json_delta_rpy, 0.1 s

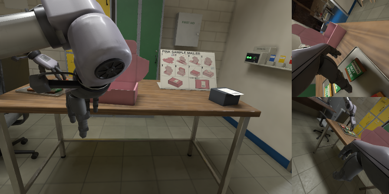R 445 -155 902, -2 12 -99, -16 98 12, 50, tips 15 15 124, 23 79 126, 5 79 126, -14 80 121, -35 80 109. L 344 453 875, 19 28 -94, -83 55 0, 96, tips 15 11 123, 26 -104 125, 5 -105 126, -11 -40 66, -27 -38 60. Base. Camera 440 -514 1097, 43 84 -33, 90 -43 6

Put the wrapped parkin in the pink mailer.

{}
